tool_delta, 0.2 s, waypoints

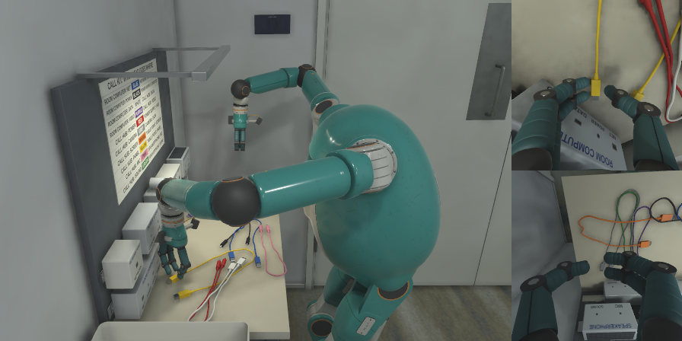R -67 500 1448, -3 100 -1, 0 -1 -100, 18, tips 0 -18 130, 12 17 131, -12 17 131. L -225 652 882, -3 100 -3, 71 0 -71, 21, tips 0 20 145, 12 -18 147, -12 -19 146. Base. Camera 682, 0 38 93, 100 1 0

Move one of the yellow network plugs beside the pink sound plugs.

R500500500500500500499t500500500i500500500m500500500 L500500514500500500501t500500500i500500500m500500500 B500500500
